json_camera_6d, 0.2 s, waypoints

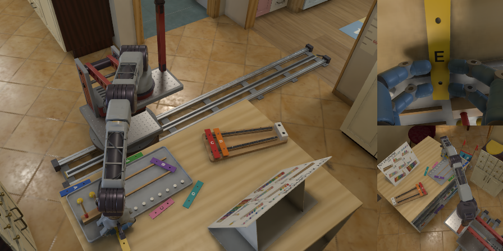R -263 372 1250, -11 56 82, -89 31 -33, 20, tips 18 -18 130, 18 18 130, -18 18 130, -18 -18 130. Base. Camera 1204, 2 -66 -75
{"arm": {"position": [-0.263, 0.372, 1.250], "rotation": [0.435, 0.767, -0.471, -0.894, 0.306, -0.328], "gripper": 0.020, "thumb": [0.018, -0.018, 0.130], "index": [0.018, 0.018, 0.130], "middle": [-0.018, 0.018, 0.130], "ring": [-0.018, -0.018, 0.130]}, "base": [0.000, 0.000, 0.000]}

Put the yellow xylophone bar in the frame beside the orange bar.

{"arm": {"position": [-0.258, 0.365, 1.243], "rotation": [0.435, 0.768, -0.470, -0.894, 0.306, -0.327], "gripper": 0.005, "thumb": [0.018, -0.014, 0.128], "index": [0.018, 0.011, 0.127], "middle": [-0.018, 0.010, 0.126], "ring": [-0.018, -0.008, 0.126]}, "base": [0.000, -0.001, 0.000]}
